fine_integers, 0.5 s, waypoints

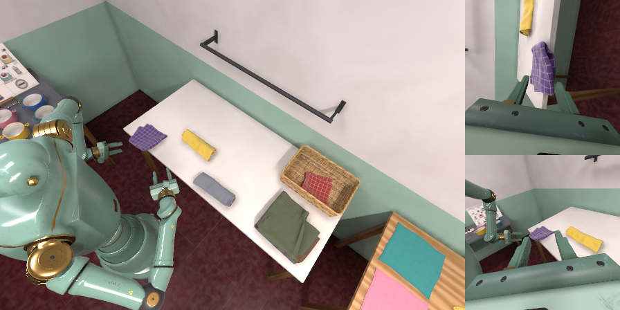R 384 47 344, 0 98 -21, 100 0 1, 48. L 152 454 65, 89 24 -39, -38 -9 -92, 53. Base. Camera 475 -475 1288, 22 46 -86, 94 -35 6
38362,4744,34365,-13608,-13681,-11090,4843,15208,45390,6533,-16343,12729,-8310,5280,0,0,0

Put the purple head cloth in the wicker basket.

38361,4763,34361,-13604,-13677,-11093,4843,15827,43878,2464,-15471,10083,-7997,5580,-5,0,1
